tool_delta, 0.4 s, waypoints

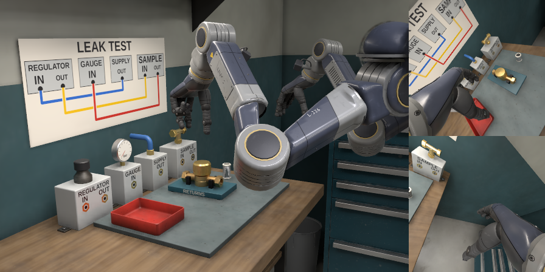R 283 242 1351, 0 100 0, -64 0 77, 96, tips 15 -12 123, 21 106 124, 4 106 125, -13 107 122, -28 104 102. L -26 204 1005, 1 100 -1, 56 -1 -83, 80, tips 15 2 124, 23 -91 125, 6 -96 125, -10 -40 66, -22 -39 60. Base. Camera 427, 0 22 98, 100 2 0

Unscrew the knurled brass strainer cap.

R500500500500500500500 L521475516494497575484t500489500i500505500m500508500r500500500l500500500 B500500500
